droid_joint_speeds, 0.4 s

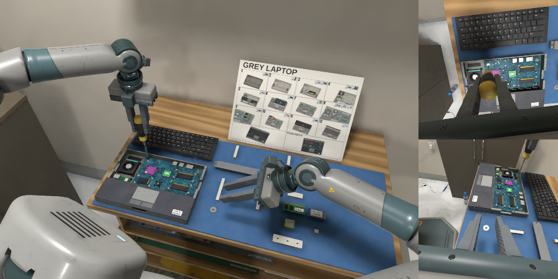R joints 84 75 -87 131 -66 42 -35, 467 -183 940, 15 78 -61, 98 -19 -1, 32. L joints 118 21 -113 86 117 -81 49, 648 101 1002, 0 0 -100, -14 -99 0, 29. Torso joints 609. Base. Camera -56 -180 1696, 69 6 -72, 8 -100 0

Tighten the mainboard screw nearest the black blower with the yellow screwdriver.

[0.01, 0.00, 0.00, 0.00, 0.00, 0.01, 0.01, 0.75, 0.18, -0.09, -0.31, 0.00, 0.24, 0.22, 1.86, 0.85, -0.004, 0.000, 0.000, 0.000]
